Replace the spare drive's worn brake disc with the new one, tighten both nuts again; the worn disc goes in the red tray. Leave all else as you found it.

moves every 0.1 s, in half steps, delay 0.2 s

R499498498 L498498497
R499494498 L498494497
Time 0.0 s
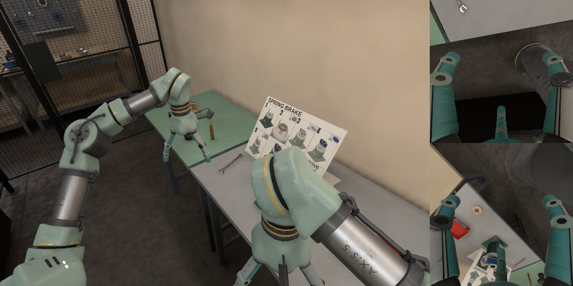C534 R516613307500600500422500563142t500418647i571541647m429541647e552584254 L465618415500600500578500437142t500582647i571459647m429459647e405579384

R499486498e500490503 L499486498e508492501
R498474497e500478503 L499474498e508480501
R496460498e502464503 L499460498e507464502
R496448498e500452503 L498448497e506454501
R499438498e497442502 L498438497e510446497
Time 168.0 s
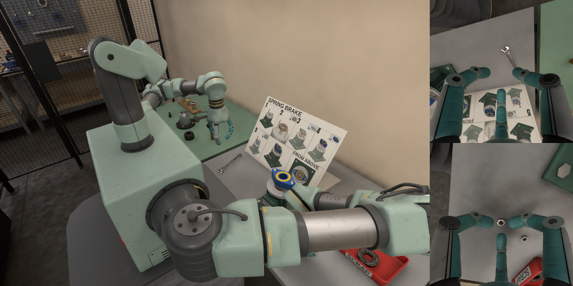C534 R544687360500600500591500542027t500478632i519511632m481511632e574589310 L491638463500600499426501568044t500530647i526485646m474485646e429592493

Rt500505500i496498500
Rt500504500i496498500m504498500
Rt500504500i496498500m504498500
Rt500504500i496498500m504498500
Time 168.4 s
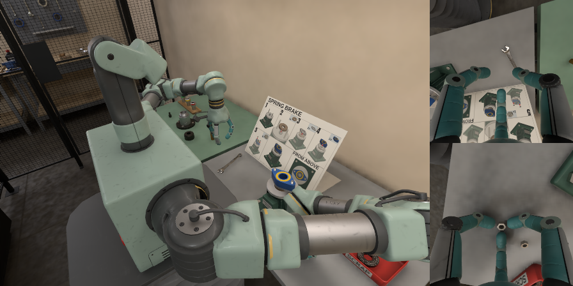C534 R544688360500600500589500545021t500481632i516509632m484509632e574590310 L491638463500600499426501568044t500530647i526485646m474485646e429592493

Rt500504500i496498500m504497500
Rt500504500i496498500m504497500
Rt500504500i496497500m504497500
Rt500501499i498499499m502499499
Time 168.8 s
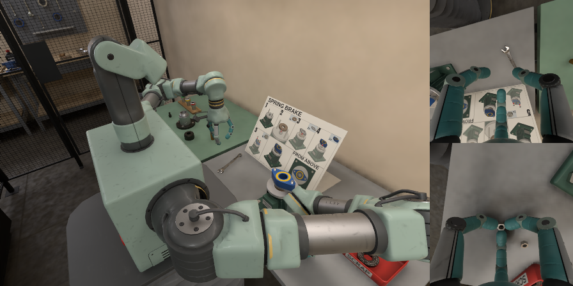C534 R544688360500600500590500545011t500486633i512507633m488507633e574590310 L491638463500600499426501568044t500530647i526485646m474485646e429592493

Rt500503497i494497495m506497495
Rt500506495i491495492m510495492
Rt500507495i490494492m510494492
Ri491495493m509495493
hold
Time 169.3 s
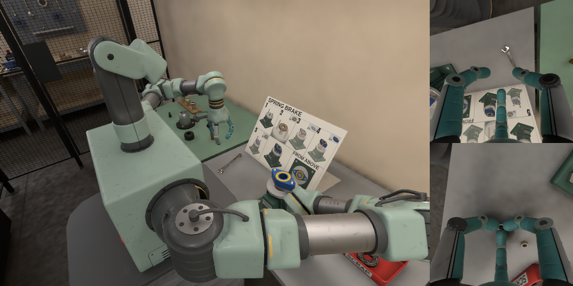C534 R544688360500600500590500545008t500487632i510506632m490506632e574590310 L491638463500600499426501568044t500530647i526485646m474485646e429592493

hold
R498486499
R498472499
R499452497
R498438496
R499426497
R498418499500498500500
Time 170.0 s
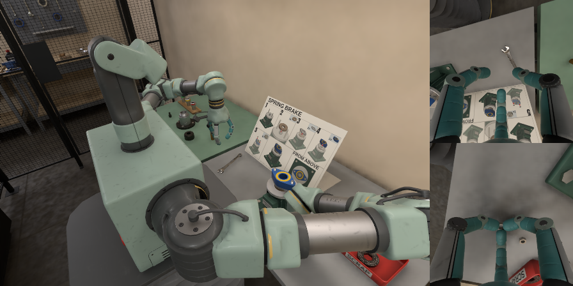C534 R544684360500600501590500545008t500488632i510506632m490506632e574586309 L491638463500600499426501568044t500530647i526485646m474485646e429592493

R499402506500492500500
R497386510500486500500
R497372517500478500500
R496364523500476500500
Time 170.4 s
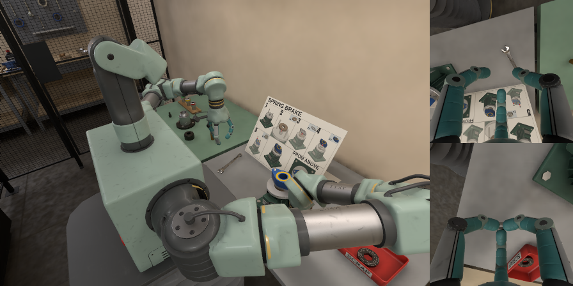C534 R544669361500600501588499547008t500488632i510506632m490506632e574574307 L491638463500600499426501568044t500530647i526485646m474485646e429592493

R494368541500472500500
R491380562499470502500
R490412592497468501500
R487442616498470499500
